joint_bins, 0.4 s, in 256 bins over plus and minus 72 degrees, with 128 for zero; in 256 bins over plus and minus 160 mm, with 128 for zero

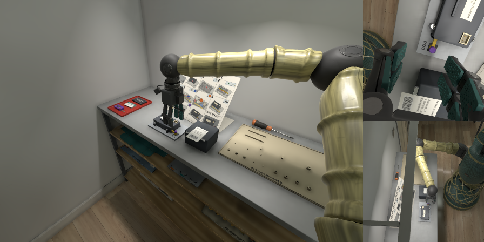R joints 120 35 71 103 -67 -84 23, 712 -81 119, 1 -1 -100, 65 -76 1, 60. Torso joints 483. Base. Camera 138 -16 491, 82 -15 -55, -17 -98 0

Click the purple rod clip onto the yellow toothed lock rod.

129 127 130 127 129 126 129 136 128 128 128 128
